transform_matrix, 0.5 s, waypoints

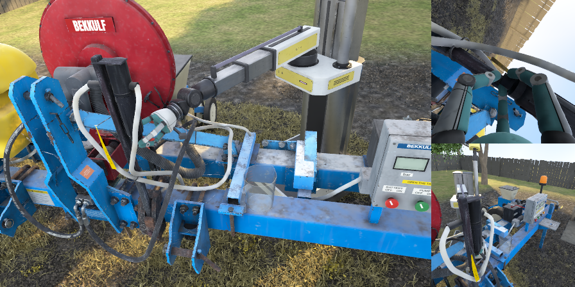R 1001 235 322, 93 26 -24, 24 6 97, 19, tips 0 -14 144, 16 8 146, -19 10 147. Camera 1194 1147 925, -38 -72 -58, -85 52 -9
matrix: -0.271 0.236 0.933 1.001 0.963 0.061 0.264 0.235 0.005 0.970 -0.244 0.322; gripper: 0.019; thumb: 0.000 -0.014 0.144; index: 0.016 0.008 0.146; middle: -0.019 0.010 0.147

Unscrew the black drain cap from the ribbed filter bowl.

matrix: -0.053 0.253 0.966 1.000 0.999 0.008 0.053 0.237 0.006 0.967 -0.253 0.320; gripper: 0.000; thumb: 0.000 -0.004 0.140; index: -0.003 -0.002 0.135; middle: 0.002 -0.001 0.135
